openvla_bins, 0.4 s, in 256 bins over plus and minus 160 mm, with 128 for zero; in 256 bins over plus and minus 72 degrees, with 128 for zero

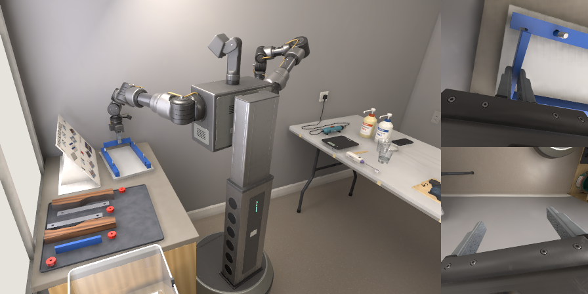R 248 -334 1935, -4 89 45, -78 26 -57, 110. L -618 -38 1769, -3 89 45, 55 39 -74, 11. Base. Camera 869, 4 -89 -45

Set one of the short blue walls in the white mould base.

128 128 128 128 128 128 255 128 130 129 128 128 128 1 128 128 128
